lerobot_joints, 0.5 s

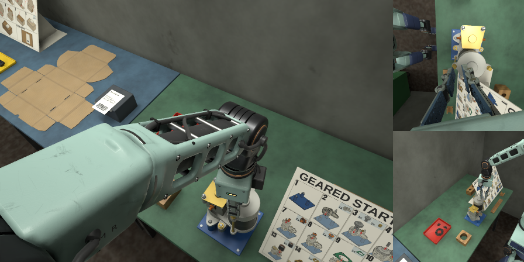R joints 35 6 32 123 -4 52 -110, 391 -30 1100, 0 0 -100, 95 32 0, 20. Torso joints 442. Base. Camera 163 -159 1719, 45 42 -79, 58 -81 -10
{"j1.pos": 34.9, "j2.pos": 6.4, "j3.pos": 31.7, "j4.pos": 123.1, "j5.pos": -4.1, "j6.pos": 51.7, "j7.pos": -109.7, "grip.pos": 14, "t1.pos": 441.7, "forward.pos": 0.0, "left.pos": 0.0, "turn_left.pos": 0.0}

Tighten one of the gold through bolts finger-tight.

{"j1.pos": 37.0, "j2.pos": 5.4, "j3.pos": 33.5, "j4.pos": 125.2, "j5.pos": -3.5, "j6.pos": 50.9, "j7.pos": -142.2, "grip.pos": 14, "t1.pos": 441.7, "forward.pos": -0.1, "left.pos": 0.1, "turn_left.pos": 0.0}
